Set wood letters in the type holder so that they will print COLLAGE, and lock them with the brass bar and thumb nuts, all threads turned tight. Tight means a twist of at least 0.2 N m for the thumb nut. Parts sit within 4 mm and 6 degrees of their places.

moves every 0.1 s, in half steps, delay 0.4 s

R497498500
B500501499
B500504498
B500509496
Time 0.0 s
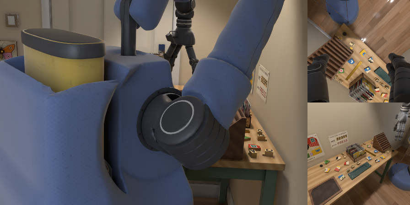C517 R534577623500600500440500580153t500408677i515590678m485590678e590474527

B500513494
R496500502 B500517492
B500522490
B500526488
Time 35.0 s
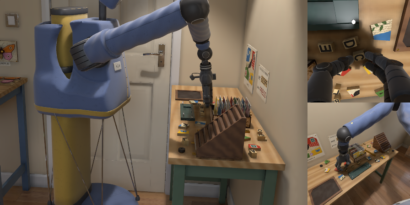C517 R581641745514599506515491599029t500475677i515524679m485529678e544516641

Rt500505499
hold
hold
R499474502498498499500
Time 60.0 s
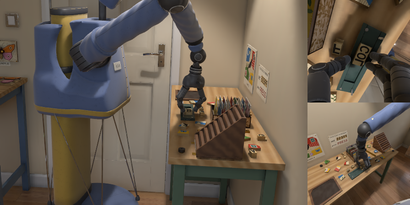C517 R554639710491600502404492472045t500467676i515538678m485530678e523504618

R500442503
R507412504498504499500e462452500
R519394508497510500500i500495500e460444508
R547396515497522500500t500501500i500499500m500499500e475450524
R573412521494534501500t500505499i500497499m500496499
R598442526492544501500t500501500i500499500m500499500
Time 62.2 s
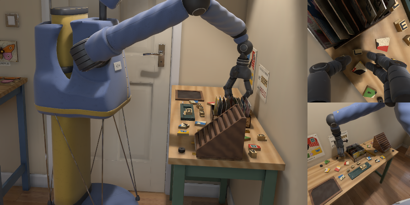C517 R615630724493600495423498564039t500469676i515530678m485530678e546508655

R499544494500502500500
R499550494
R498542499
R499520502
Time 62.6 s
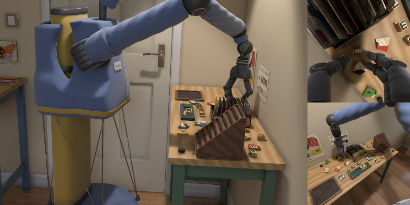C517 R615631724493600496423498564039t500469676i515530678m485530678e546509654

R497504503
hold
hold
Rt500506500i500496501m500507500
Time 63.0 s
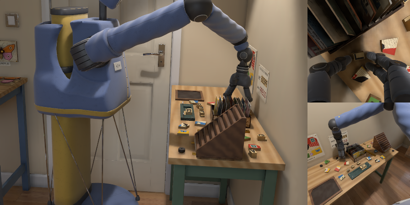C517 R615640723493600496424497565039t500469676i515530678m485530678e549515653

hold
Rt500506500i500496501m500507500
Ri500496500m500504500
Ri500495500
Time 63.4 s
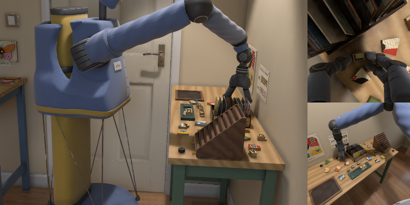C517 R615641723493600496424497565038t500469676i515530678m485530678e549515653

Ri500495500
Ri500495500
Rt500501501i500495500
Ri500495500
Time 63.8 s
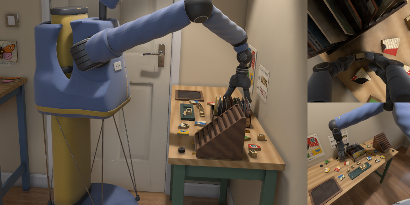C517 R615641723493600496424497565033t500476676i515525679m485538678e549515653

Rt500503501i500495500
hold
R499500502t500504499i500495499
R497496503
R496472505498498499500
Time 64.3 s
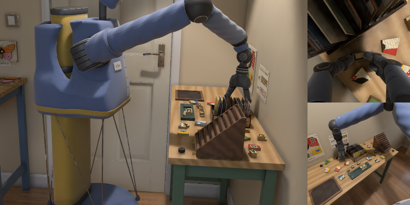C517 R615641723493600496424497565033t500475678i515522680m485538678e549515653

R488446508501492498500e482464503
R458438507503470500500e467450486
R427444505504444498500e456446469
R412460503505432497500e453452459
R409476501504430498500e456460459
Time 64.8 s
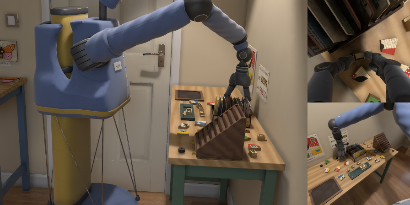C517 R615638723493600495423498564032t500476678i515522680m485538678e548514653

R410488499504428498500e459468461
R412494500504428498500e459472461
R412494498503428500500e461476463
R414496497503430500500e463478467
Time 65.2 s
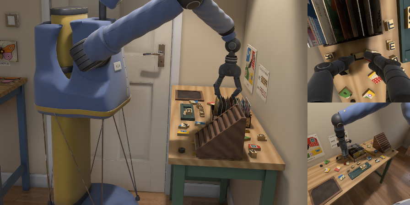C517 R600628724497600497404498528032t500476678i515522680m485538678e539502647

R419496498501430498500
R424498498500430497500
R433496497501430496500
R439498496500430497500e470486473
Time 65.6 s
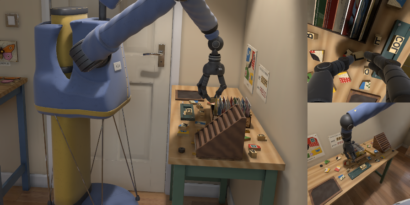C517 R581626723501600498403500475032t500476678i515522680m485538678e530494640

R446496497500428497500e472484480
R454496496498430496500e474486481
R460498496498430496500e475490480
R465498495498430496500e477494481
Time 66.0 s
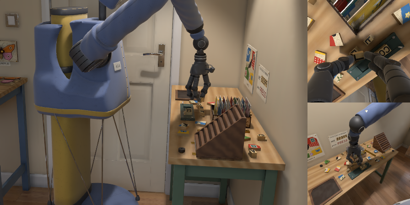C517 R565626722505600500430503429032t500476678i515522680m485538678e522490634

R473496496497428495500
R478496495495430493500
R487496494495430493500e485498483
R494496495495430493500e485498483
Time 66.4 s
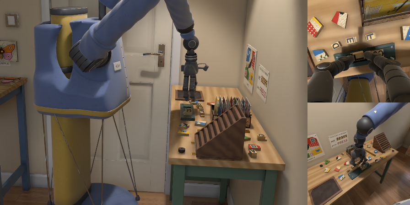C517 R556626721508600502475504403032t500476678i515522680m485538678e516486631

R498498493494430492500e485500483
R499500494494430492500
R499500494494430492500
R501504493492430491500e491504485
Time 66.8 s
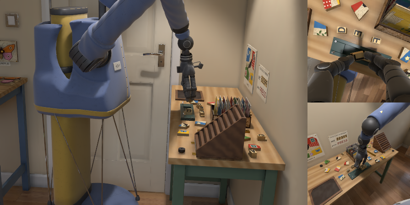C517 R552626719511599504528501404032t500476678i515522680m485538678e512484628

R501508493492432491500
R499512494491438492500
R500520497492454494500
R498526499495472496500
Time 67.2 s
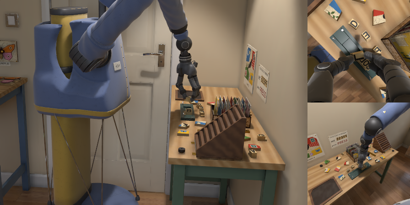C517 R552626717514599506572494431032t500476678i515522680m485538678e509485624

R499518502
hold
R497496503500500497500
Re494498498
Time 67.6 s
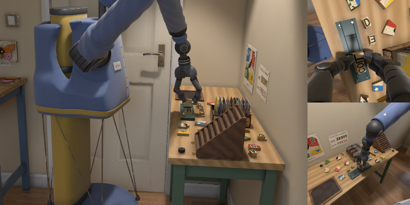C517 R553630716517598507593486466032t500476678i515522680m485538678e510486623

R499498502500500500500
hold
R499500502
R499508502
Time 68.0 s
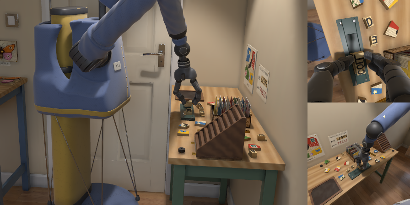C517 R553632716518598507594485469032t500476678i515522680m485538678e511488623

R497516500498502499500
R497518500
R499516502
R499512502
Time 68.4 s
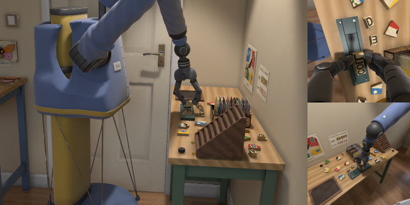C517 R553632716518598507594485469032t500476678i515522680m485538678e511487623

R496510502
R493506502
R493502502499500502500
R496502502501500506500
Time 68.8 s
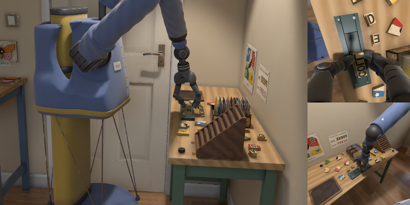C517 R553636715518598506594485468032t500476678i515522680m485538678e514490623

R500502503501500511500
R503504503500500516500e508510494
R504504501500500516500
R504504498500500510500
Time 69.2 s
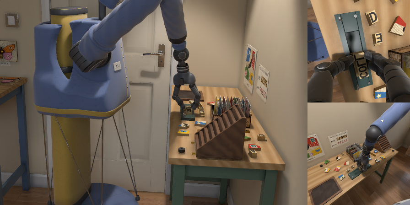C517 R552638715517598506594486468032t500476678i515522680m485538678e515491624

R502502494
hold
R500498500500500500500t500500499
R499498502t500499498
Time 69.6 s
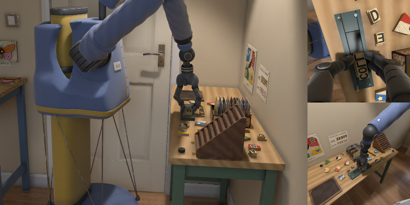C517 R552639715507600507595496468032t500476677i515523680m485538678e517492623

hold
Rt500502498
Rt500503498
Rt500496499i500505500
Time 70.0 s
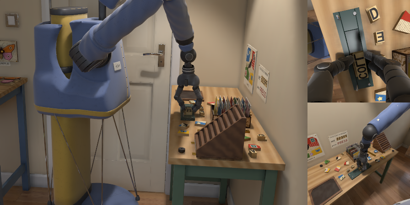C517 R553639714506600507595496468033t500475677i515522680m485538678e517493622

Ri500504499
Rt500493499i500504499
Rt500495501i500505500
Rt500497501i500505499
hold
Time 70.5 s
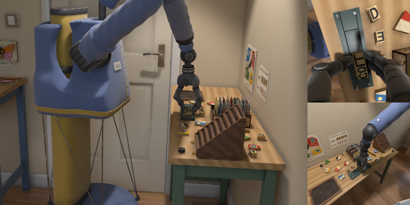C517 R553639714506600507595496468035t500473675i515523680m485538678e517493622

Rt500501501
hold
Ri500501500
hold
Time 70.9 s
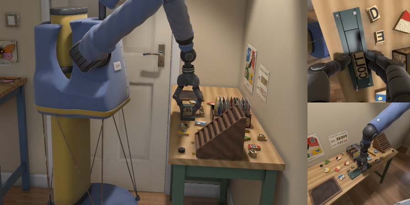C517 R553639714506600507595496468044t500467676i515528679m485538678e517493622

hold
R499474502m500495500
R502444501e465470492
R505412497500502500500e444454490
R513394490499506502500m500496500e432452486
R534394474499514502500t500501500i500499499m500499500e436462484
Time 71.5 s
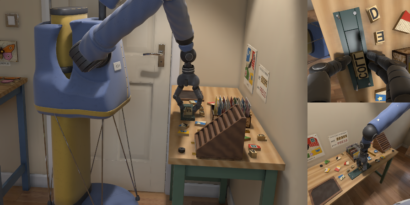C517 R553639714506600507595496468044t500468676i515530678m485538678e517493622

R558410457497520503500t500505499i500496499m500497500e451474484
R579444438497528503500t500501500i500499500m500499500e476494485
R590476424497532503500t500499500i500501500m500498500e499510489
R590492416497534503500e509516486
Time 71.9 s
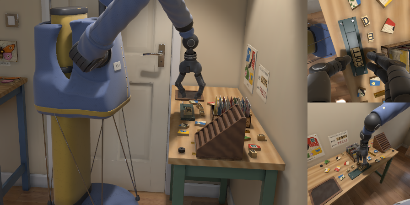C517 R555620712506600507594496465041t500468676i515530678m485532678e506484621

R585496409495536503500e512518489
R577498403493536502500e513520490
R572500399493536502500e512518489
R565500395493536502500e512518489
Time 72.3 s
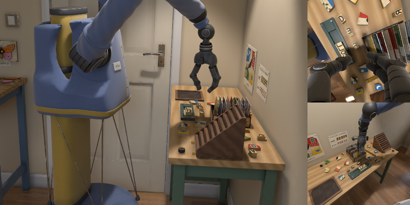C517 R572610698505600505584499446038t500470676i515529678m485531678e499482618

R559502393495536503500e512520489
R553504388495536503500e516542471
R545504385493536502500e517548467
R536506380492536504500e515538476
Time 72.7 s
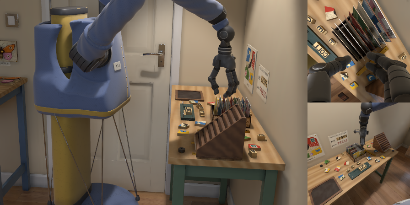C517 R589610676502600501567499426039t500469676i515530678m485530678e501485615

R529504382493534505500e513526487
R525502381493534505500e513522490
R518504377492536504500e513522490
R510504377492536504500e512522492
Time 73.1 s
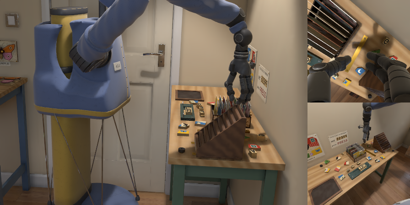C517 R600611651499600499545499411039t500469676i515530678m485530678e503492610

R506504376493536505500
R499506375493536505500
R493514378491534505500
R491542397492530504500
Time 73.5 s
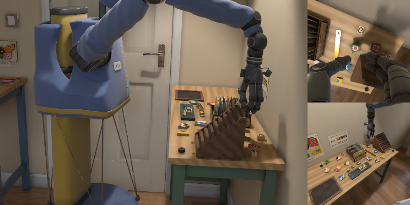C517 R605612625494600496521498402039t500469676i515530678m485530678e504497607

R492570421495524503500
R492582452495514503500
R495570481
R498536499
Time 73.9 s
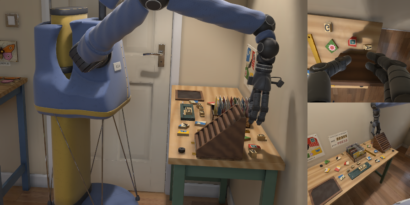C517 R605614598489599495495494400039t500469676i515530678m485530678e505502604

R497510503498500499500
hold
hold
R496520502498502499500
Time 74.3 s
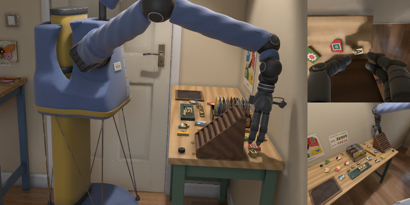C517 R604630589487599494486492401039t500469676i515530678m485530678e509511599

R493542499
R493546499
R496534502e508520494
R497516503
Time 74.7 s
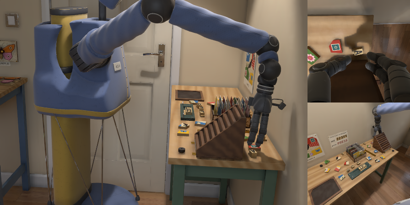C517 R604631589487599494486492401039t500469676i515530678m485530678e509512599

hold
hold
hold
R499498502t500506500i500496501m500507500
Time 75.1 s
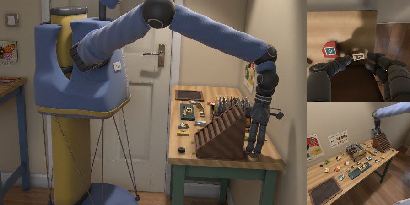C517 R603640589487599493485492401039t500469676i515530678m485530678e509516596

hold
Rt500506500i500496501m500507500
Ri500495500
Ri500495500
Ri500494500
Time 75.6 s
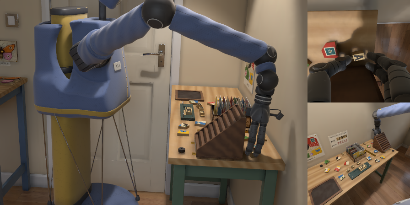C517 R603641589488599494485492401038t500470676i515529678m485531678e509517596

Ri500494500
Rt500502501i500494500
Rt500503501i500494499
Rt500505500
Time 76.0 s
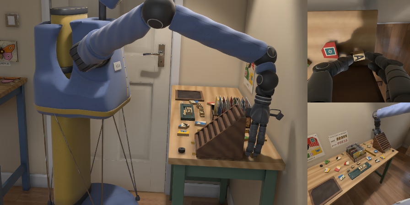C517 R603641589488599494485492401034t500475676i515524679m485538678e509517596

Rt500506499
Rt500506498
R499492502
R498470499
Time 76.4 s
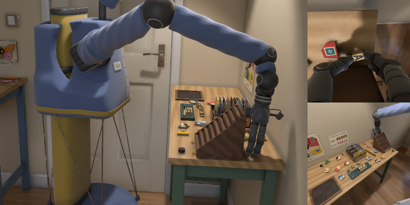C517 R603640589488599493485492401033t500475678i515521680m485538678e509517596

R500442497
R499408494
R497384495500498500500
R497370497501496498500
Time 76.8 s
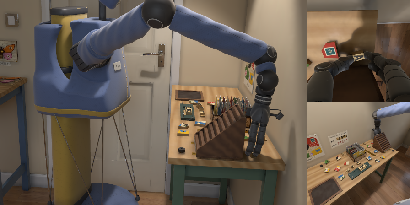C517 R603640589488599494485492401032t500476677i515522680m485538678e509516596

R496370505500496500500e492442538
R493370512500494500500e493440543
R487376528500490500500
R478390549500482500500e475438537
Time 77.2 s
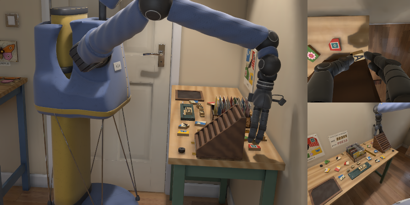C517 R603623587488599494486492401031t500477677i515522680m485538678e506508599

R470410574500476497500e465434533
R461450598500470497500e455448517
R457490612501468498500e457472499
R456522617501468498500e464492484
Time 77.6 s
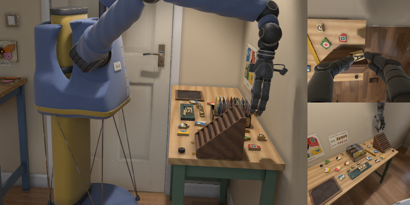C517 R602596590490599494491493401031t500477677i515522680m485538678e500494606

R459536614503468497500e472502480
R459540616503468497500
R458538618501468496500
R457540619501468496500e500518482
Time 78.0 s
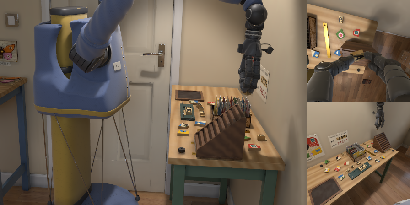C517 R594584609494599491512492401031t500477677i515523680m485538678e490482610

R456540617500470497500e510520485
R459542616501470498500e518514497
R461540618501468498500e522506508
R458540618500468497500e527502517
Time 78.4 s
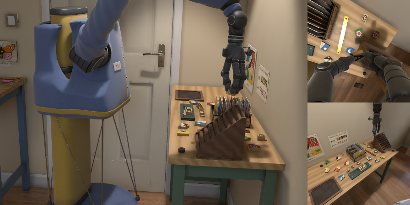C517 R585593633499599490535491407031t500477677i515523680m485538678e485481607

R458540618500468497500e534500522
R458540618500468497500e540500530
R458540618500468497500e545498540
R459540616497470497500
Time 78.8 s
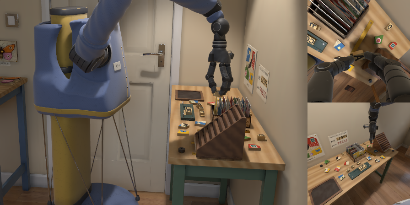C517 R577602658503599489555489418031t500477677i515523680m485538678e488482608

R459542619497468497500
R459542616498470499500
R459544614498470499500e564500576
R460548609497470497500
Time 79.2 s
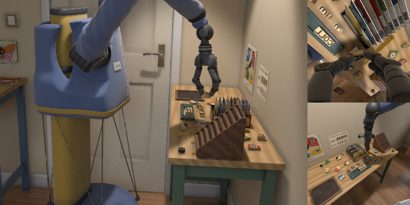C517 R568610682508599487573485433031t500477677i515523680m485538678e496480617

R466550599497474497500
R476548568498482499500
R487538538502490501500
R493522515
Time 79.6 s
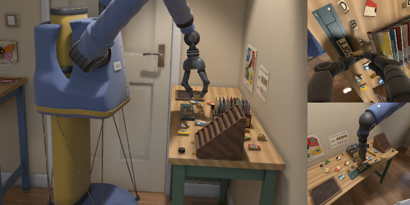C517 R559620706513598486586482452031t500477677i515523680m485538678e510478634

hold
hold
hold
R496502502501500496500
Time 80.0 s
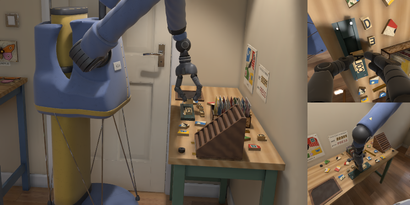C517 R554630721516598486592480465031t500477677i515523680m485538678e522481648

R492510501501500493500
R493518499499500494500e509506508
R497524500
R499520502
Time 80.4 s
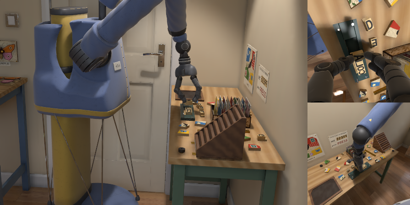C517 R554631722515598487592481466031t500477677i515523680m485538678e523482648

R496512502
R492504501
R492502501
R496502502501500506500
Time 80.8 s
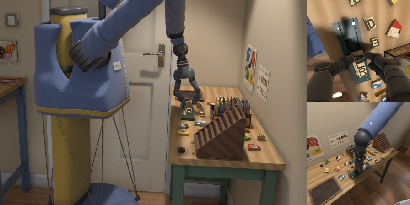C517 R553635721519597487591478466031t500477677i515523680m485538678e525483650

R502502501501500511500
R504504501501500514500
R504504501500500513500
R503504500500500510500
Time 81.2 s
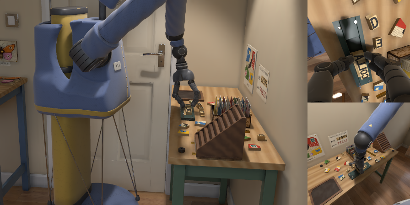C517 R552637721519597487591478466031t500477677i515523680m485538678e526484650

R501502498499500507500
R501500498
hold
hold
